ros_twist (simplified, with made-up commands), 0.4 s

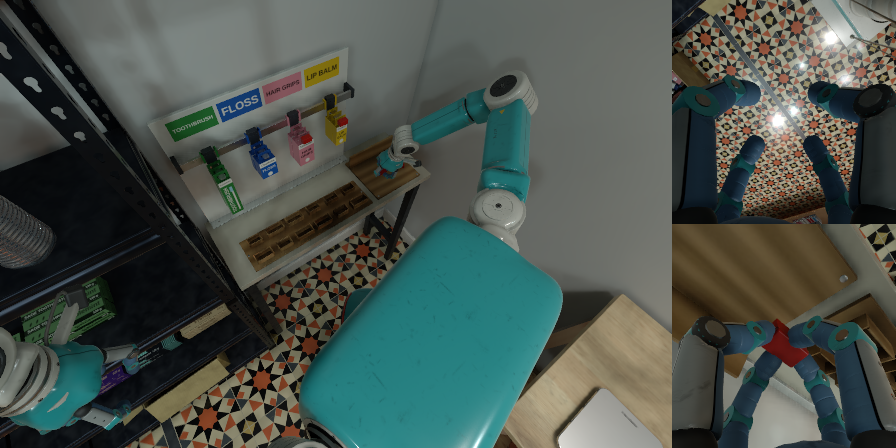R 425 -500 102, 30 -7 -95, 22 97 0, 22, tips 0 -17 121, 13 0 121, 0 19 123, -11 0 119. L 294 359 516, 1 0 -100, 0 -100 0, 48, tips 0 31 123, 30 0 124, 0 -30 124, -30 0 124. Base. Camera 61 186 976, 33 -39 -86, -75 -67 1

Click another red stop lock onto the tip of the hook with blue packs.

right_twist: {linear: {x: 0.078, y: 0.186, z: 0.121}, angular: {x: -0.14, y: -0.68, z: -0.02}}
right_gripper: {position: 0.008}
right_thumb: {thumb_x: 0.000, thumb_y: 0.000, thumb_z: 0.000}
right_index: {index_x: 0.000, index_y: 0.000, index_z: 0.000}
right_middle: {middle_x: 0.000, middle_y: 0.000, middle_z: -0.003}
right_ring: {ring_x: -0.003, ring_y: 0.000, ring_z: 0.003}
left_twist: {linear: {x: 0.000, y: 0.000, z: 0.000}, angular: {x: 0.00, y: 0.00, z: 0.00}}
left_gripper: {position: 0.048}
left_thumb: {thumb_x: 0.000, thumb_y: 0.000, thumb_z: 0.000}
left_index: {index_x: 0.000, index_y: 0.000, index_z: 0.000}
left_middle: {middle_x: 0.000, middle_y: 0.000, middle_z: 0.000}
left_ring: {ring_x: 0.000, ring_y: 0.000, ring_z: 0.000}
cmd_vel: {linear: {x: 0.000, y: 0.000}, angular: {z: 0.000}}
